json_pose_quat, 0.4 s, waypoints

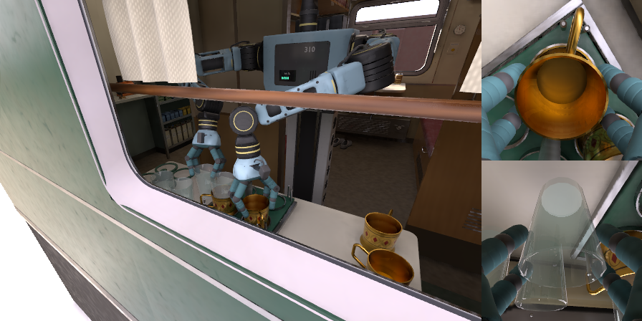R 509 -152 814, 38 11 -92, -27 96 0, 54, tips 18 -35 131, 19 36 131, -19 36 131, -19 -35 131. L 559 60 796, 12 18 -98, 82 -57 -1, 55, tips 19 35 130, 19 -36 131, -19 -35 131, -19 35 131. Base. Camera 961 294 1154, -74 -50 -44, -54 84 -5
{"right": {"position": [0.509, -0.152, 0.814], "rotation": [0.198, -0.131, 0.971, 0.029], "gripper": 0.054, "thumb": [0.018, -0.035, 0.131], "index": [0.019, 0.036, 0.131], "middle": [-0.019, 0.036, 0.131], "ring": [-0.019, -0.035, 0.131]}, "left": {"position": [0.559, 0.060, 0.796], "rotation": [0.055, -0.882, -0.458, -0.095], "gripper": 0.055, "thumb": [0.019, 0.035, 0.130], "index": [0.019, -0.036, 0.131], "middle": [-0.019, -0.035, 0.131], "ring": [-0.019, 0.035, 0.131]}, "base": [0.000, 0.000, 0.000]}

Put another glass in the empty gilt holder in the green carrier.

{"right": {"position": [0.509, -0.152, 0.823], "gripper": 0.035, "thumb": [0.018, -0.018, 0.128], "index": [0.019, 0.012, 0.126], "middle": [-0.019, 0.012, 0.126], "ring": [-0.019, -0.011, 0.126]}, "left": {"position": [0.560, 0.060, 0.808], "rotation": [0.056, -0.880, -0.462, -0.095], "gripper": 0.075, "thumb": [0.019, 0.046, 0.131], "index": [0.019, -0.046, 0.131], "middle": [-0.019, -0.046, 0.131], "ring": [-0.019, 0.046, 0.131]}}
